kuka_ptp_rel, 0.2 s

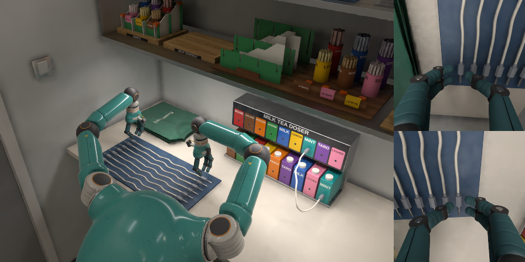R joints 129 32 -84 78 104 -91 86, 516 37 58, 0 -7 -100, 98 -22 1, 20, tips 0 -19 146, 12 18 147, -12 18 147. L joints 105 76 -65 59 89 -96 -6, 618 466 63, 4 6 -100, -97 24 -2, 20, tips 0 19 146, 12 -18 147, -12 -18 146. Torso joints 370. Base. Camera -570 -469 1060, 75 37 -55, 44 -90 0

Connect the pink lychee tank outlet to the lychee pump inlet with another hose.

R: PTP_REL {A1 -1.11, A2 -0.40, A3 -0.41, A4 0.04, A5 -0.90, A6 0.91, A7 0.60}
R: GRIP(20.1)
L: PTP_REL {A1 -1.76, A2 0.02, A3 0.18, A4 1.08, A5 0.02, A6 1.53, A7 1.20}
L: GRIP(20.0)
